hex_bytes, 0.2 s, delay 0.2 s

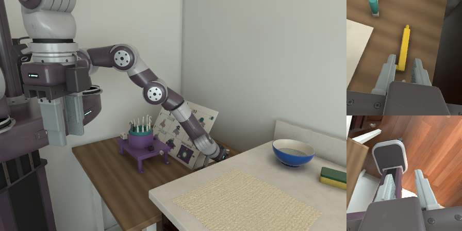R -184 161 378, 0 100 1, -26 0 -96, 36. L 239 549 961, 53 70 49, 68 0 -73, 30. Base. Camera 599, 0 32 95, 100 -1 0

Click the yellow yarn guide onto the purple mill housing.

8008008008008008009CE7E67F88B9800800800AEA800800800
